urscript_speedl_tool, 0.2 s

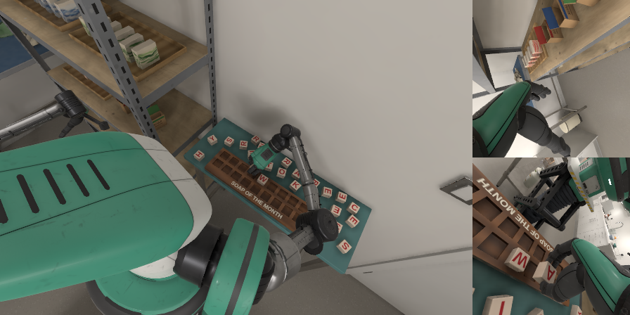R 122 800 439, -24 94 23, -67 1 -75, 31, tips 15 22 124, 24 68 125, 7 68 125, -10 42 56, -22 41 51. L -587 659 522, -69 70 -20, 1 -27 -96, 96, tips 15 12 123, 21 -106 124, 4 -106 125, -13 -107 122, -28 -104 102. Base. Camera 879, 4 85 52, 100 -5 0

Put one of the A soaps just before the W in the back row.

speedl(in_tool([0.016, 0.027, 0.054, -0.08, 0.01, -0.25]), a=5) # right
rq_move(212) # right
set_thumb([0.000, 0.000, 0.000]) # right
set_index([0.000, 0.000, 0.000]) # right
set_middle([0.000, 0.000, 0.000]) # right
set_ring([0.000, 0.000, 0.000]) # right
set_little([0.000, 0.000, 0.000]) # right
speedl(in_tool([0.000, 0.000, 0.000, 0.00, 0.00, 0.00]), a=5) # left
rq_move(0) # left
set_thumb([0.000, 0.000, 0.000]) # left
set_index([0.000, 0.000, 0.000]) # left
set_middle([0.000, 0.000, 0.000]) # left
set_ring([0.000, 0.000, 0.000]) # left
set_little([0.000, 0.000, 0.000]) # left
set_base([0.000, 0.000, 0.00])
